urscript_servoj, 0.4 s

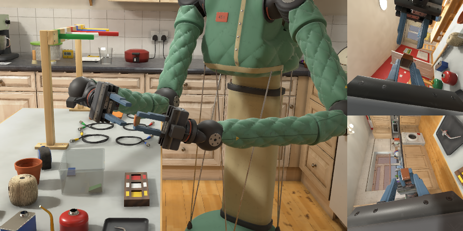R joints 37 -11 -3 72 -110 78 8, 937 136 252, 15 98 -14, 20 -17 -97, 44. L joints 32 38 -43 90 48 14 91, 941 199 242, 81 -52 27, 21 -17 -96, 26. Torso joints 814. Camera 1693 887 529, -77 -59 -26, -61 79 2
servoj([0.6394, -0.1977, -0.0555, 1.2534, -1.9222, 1.3613, 0.1413]) # right
rq_move(153) # right
servoj([0.5601, 0.6599, -0.7537, 1.5771, 0.8412, 0.2387, 1.5852]) # left
rq_move(194) # left
set_torso([0.814])

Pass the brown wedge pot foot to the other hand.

servoj([0.6370, -0.1965, -0.0562, 1.2599, -1.9222, 1.3624, 0.1451]) # right
servoj([0.5585, 0.6538, -0.7504, 1.5779, 0.8407, 0.2342, 1.5803]) # left
rq_move(255) # left
